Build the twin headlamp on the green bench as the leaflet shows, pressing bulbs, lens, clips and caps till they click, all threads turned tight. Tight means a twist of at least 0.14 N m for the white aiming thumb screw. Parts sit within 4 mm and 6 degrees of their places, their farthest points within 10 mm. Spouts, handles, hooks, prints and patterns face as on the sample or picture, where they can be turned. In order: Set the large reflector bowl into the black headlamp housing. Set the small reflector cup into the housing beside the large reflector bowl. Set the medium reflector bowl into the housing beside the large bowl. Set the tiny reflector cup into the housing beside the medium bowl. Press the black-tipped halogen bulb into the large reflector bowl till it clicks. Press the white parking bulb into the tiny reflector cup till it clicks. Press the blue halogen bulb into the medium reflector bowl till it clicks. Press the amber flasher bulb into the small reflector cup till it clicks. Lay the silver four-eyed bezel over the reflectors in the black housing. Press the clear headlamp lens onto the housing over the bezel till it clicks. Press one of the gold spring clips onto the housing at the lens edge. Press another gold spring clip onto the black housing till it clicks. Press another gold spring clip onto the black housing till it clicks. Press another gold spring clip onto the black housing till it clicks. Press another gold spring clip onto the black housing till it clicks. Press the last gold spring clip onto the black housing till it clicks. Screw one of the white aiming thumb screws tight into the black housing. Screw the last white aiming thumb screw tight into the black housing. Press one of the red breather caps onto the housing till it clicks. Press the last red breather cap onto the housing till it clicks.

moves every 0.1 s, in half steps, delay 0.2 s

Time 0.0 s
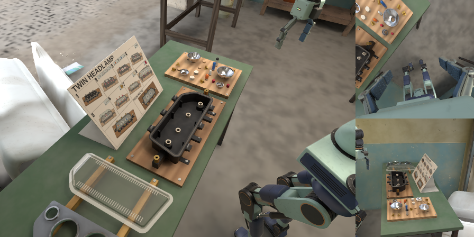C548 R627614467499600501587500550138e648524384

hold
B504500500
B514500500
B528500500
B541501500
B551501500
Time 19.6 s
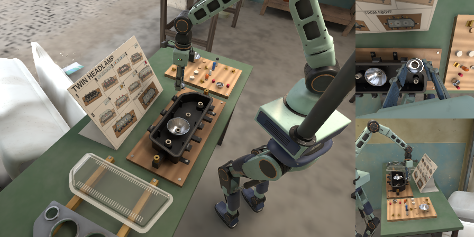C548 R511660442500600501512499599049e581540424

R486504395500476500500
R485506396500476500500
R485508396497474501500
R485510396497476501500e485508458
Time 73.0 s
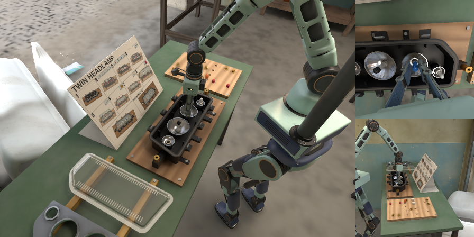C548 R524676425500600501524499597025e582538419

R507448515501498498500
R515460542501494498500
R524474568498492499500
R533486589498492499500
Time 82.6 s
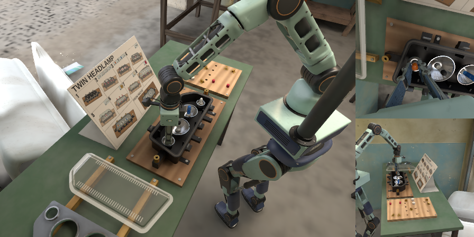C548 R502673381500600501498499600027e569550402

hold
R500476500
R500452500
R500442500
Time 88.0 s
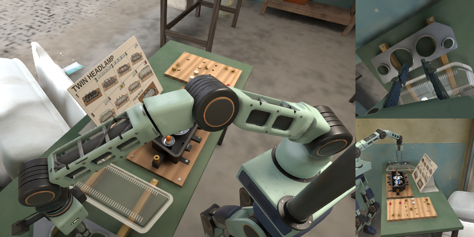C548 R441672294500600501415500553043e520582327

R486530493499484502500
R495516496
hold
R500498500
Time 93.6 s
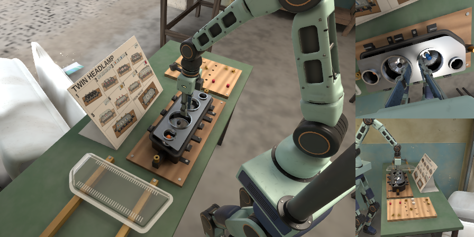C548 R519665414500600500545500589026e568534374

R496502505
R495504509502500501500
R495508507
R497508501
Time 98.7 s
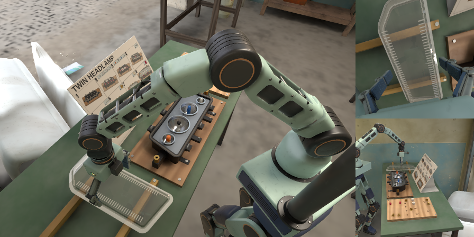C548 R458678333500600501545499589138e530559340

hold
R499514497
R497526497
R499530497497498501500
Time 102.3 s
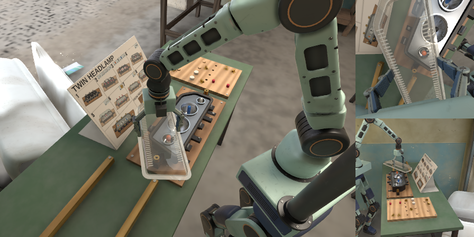C548 R496657380498600500599502512128e560532352

R540502564501534498500
R539504561500534500500
R542506565500536500500
R542508565500536500500
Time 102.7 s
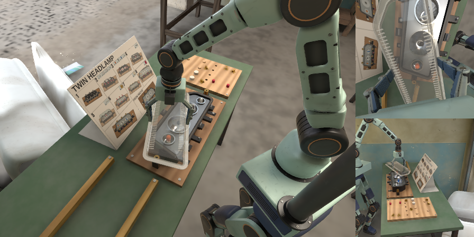C548 R504657393499600500599501489128e562532356

R542512560500534500500
R541518558503532499500
R537524550503528499500
R524528532500518500500
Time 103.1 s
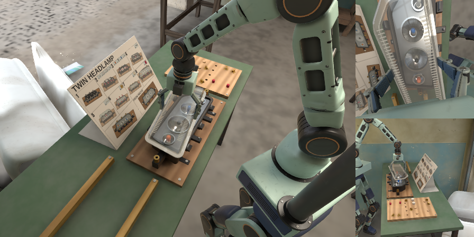C548 R513660406499600500593501463128e562533361

R510524514
R503514503500502500500
hold
hold
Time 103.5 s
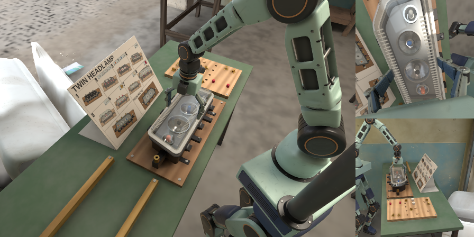C548 R516666411499600500589501455128e560535364

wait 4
R498500495
R495502490
R497506490
R500510496
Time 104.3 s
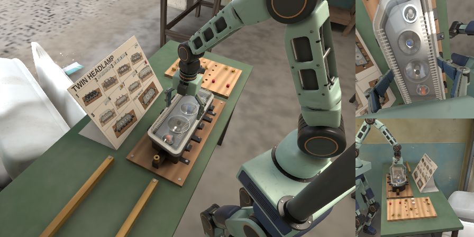C548 R516666410499600500589501455128e560535364

R500514500
R500516500
R500514500
R502512501
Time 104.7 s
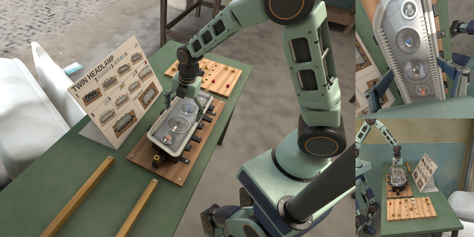C548 R516669409499600500589501455128e558536365

R502510501
R500510500
R499512497
R500516500
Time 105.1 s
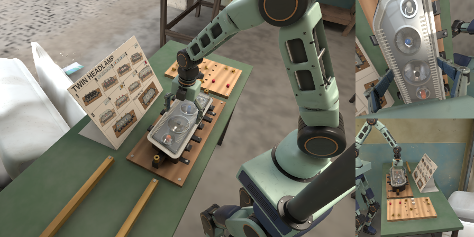C548 R516671409499600500589501455128e557537366

R501520498
R501526498
R501530498
R501534498
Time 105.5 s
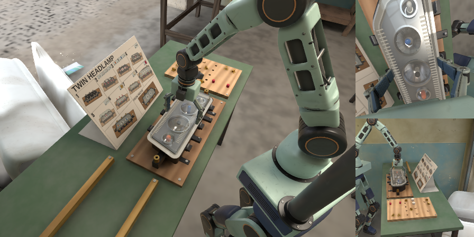C548 R516671409499600500589501455128e556537366

hold
R501534498
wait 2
R501522498
R501512498e493502495
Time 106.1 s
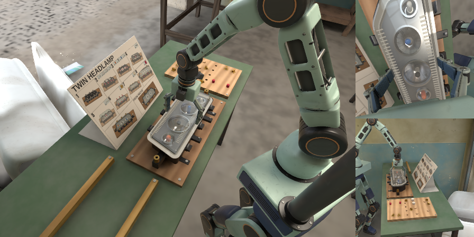C548 R516671409499600500589501455128e556537366

R500502500e496500494
R500496500e501498496
R503492503e506496500
R505490508
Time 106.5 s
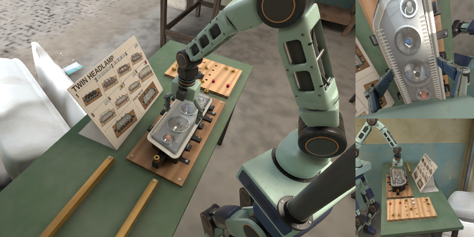C548 R516671410499600501589501455128e556537364

R508492512
R507496511
R504498508
hold
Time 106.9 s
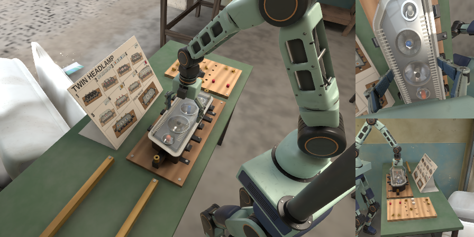C548 R517670411499600500589501455128e557536365

hold
hold
hold
R500504500
R500508500500498500500
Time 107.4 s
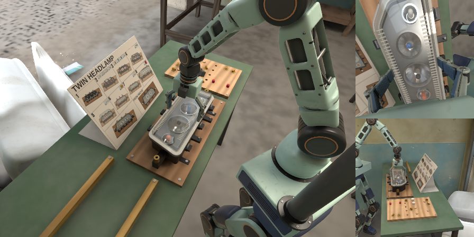C548 R517670412499600500589501455128e557537366

R500510500
R500510500
R500510500
R500510500
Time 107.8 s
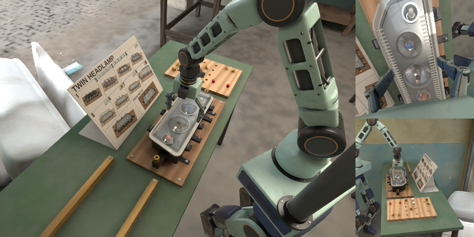C548 R517672412499600500590501456128e556538366

R500512500500500500500
R500516500
R500520500
R500524500
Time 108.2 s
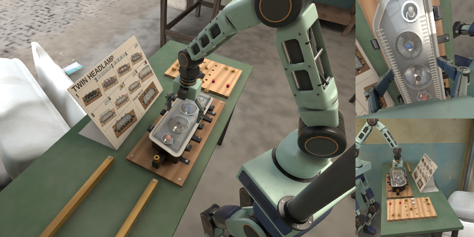C548 R517673412499600500590501456128e556538367

R500526500
R500524500
hold
hold
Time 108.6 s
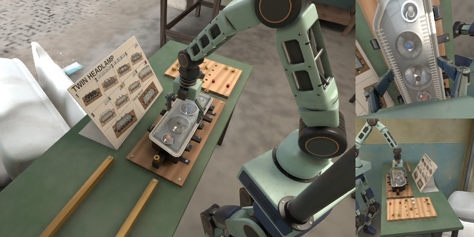C548 R517673412499600500590501456128e555538367

R500514500
R500504500
R500500500
R500500500501500498510
hold
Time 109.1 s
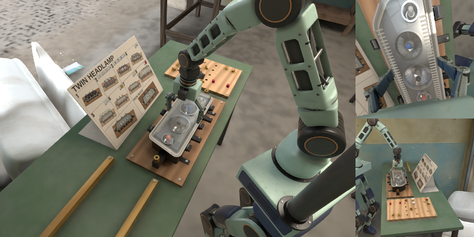C548 R517673412499600500590501456128e556538367

hold
hold
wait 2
R500476500
R500454500
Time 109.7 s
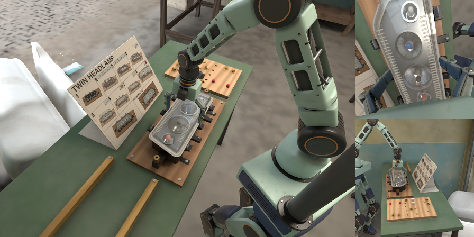C548 R517673412499600501590501456138e555538366

R500444500
R502452501
R500472500
R500490500
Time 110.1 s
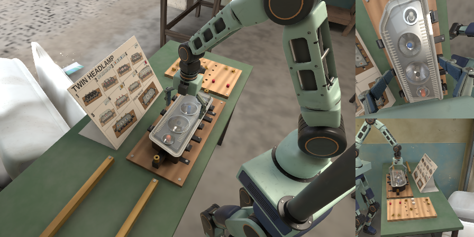C548 R517664412499600501590501456138e561534363

hold
hold
hold
hold
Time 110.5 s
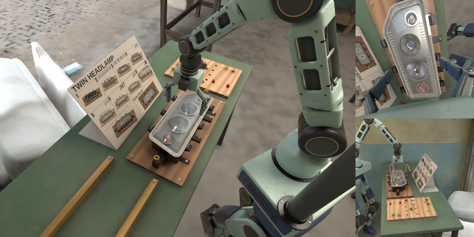C548 R517661412499600501590501456138e562533362

B501499500
B502496500
R500500500 B505492500
B508488500
B511485500
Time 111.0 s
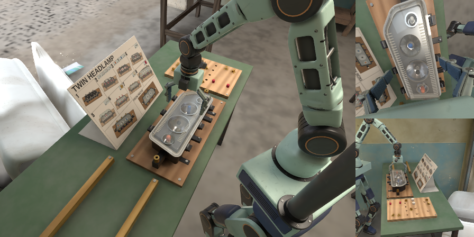C548 R518661414500600501590501456138e562533364

B513481500
B515478500
B517474500
B519471500
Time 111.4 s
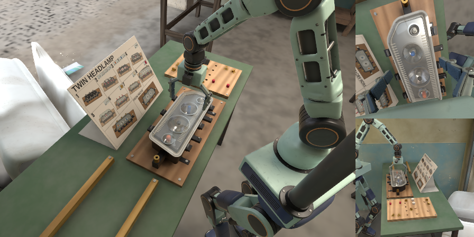C548 R522661422499600501590501456138e567533373

B521469500
B522467500
B523465500
B524463500
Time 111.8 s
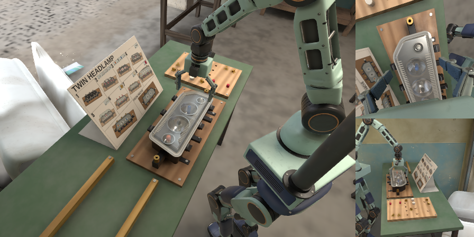C548 R529661436499600501590501456138e574533387

B525463500
B526462500
B526461500
B526461500
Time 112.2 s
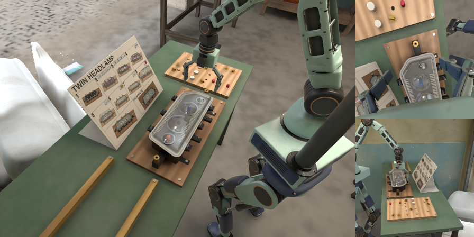C548 R538661454499600501590501456138e582533404

B526462500
B525463500
B524465500
B522467500
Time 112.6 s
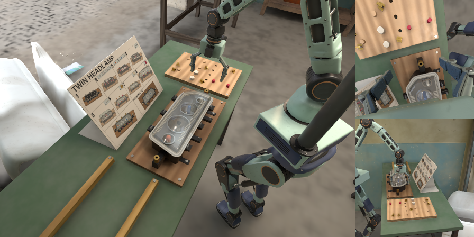C548 R547661472499600501590501456138e591533422

B521468500
B520470500
B518473500
B516477500
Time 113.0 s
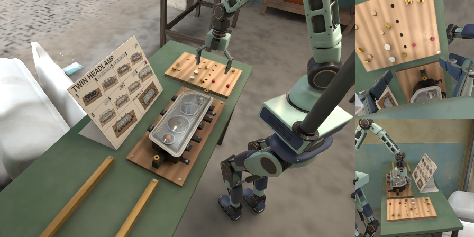C548 R555661489499600501590501456138e599533437

B514480500
B511483500
B508487500
B506491500
